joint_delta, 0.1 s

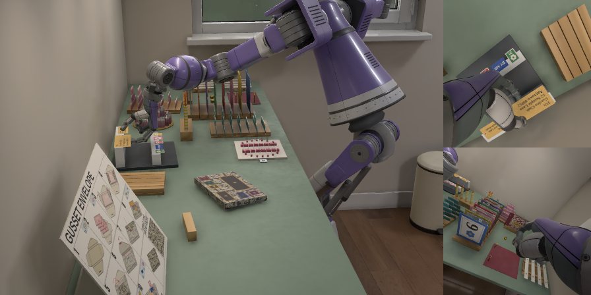R joints 134 97 -95 129 104 -58 -4, 394 -279 283, 2 14 -99, 81 58 10, 0, tips 33 78 94, 29 110 121, 5 40 64, -10 38 59. L joints 86 -2 81 95 -44 -84 137, 442 587 98, 61 60 -52, 37 37 85, 33, tips 14 -23 124, 23 -71 126, 7 -71 126, -10 -40 66. Torso joints 414. Base. Camera -805 1774 730, 55 -75 -37, -81 -59 -1

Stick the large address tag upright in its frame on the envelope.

R500500500501499500501500t500500501i500501500m500500500r500500500 L527546553496559433465499t500500500i500501500m500501500r500500500 B500500500
